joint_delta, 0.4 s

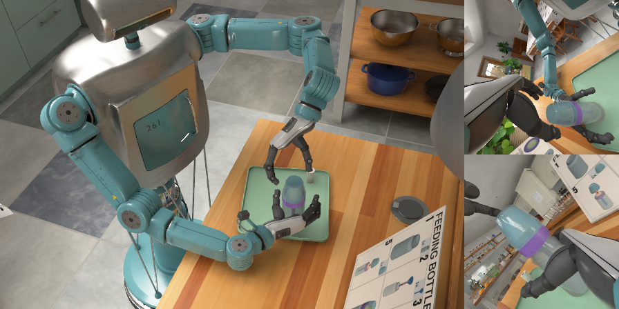R joints 45 -1 -27 51 107 -60 -3, 533 90 73, -46 89 -1, 89 46 0, 86, tips 15 -5 124, 21 98 125, 4 95 125. L joints 100 33 -85 84 120 -61 -79, 538 55 200, 40 -21 -89, 44 90 -2, 77, tips 15 -1 124, 21 -93 126, 4 -92 126. Torso joints 338. Base. Camera 1025 -592 1067, -52 49 -70, 73 68 -6

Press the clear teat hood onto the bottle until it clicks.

R516509511469512476484497t500502500i500498500m500502500 L563574501621522493574501t500500500i500500500m500500500 T501
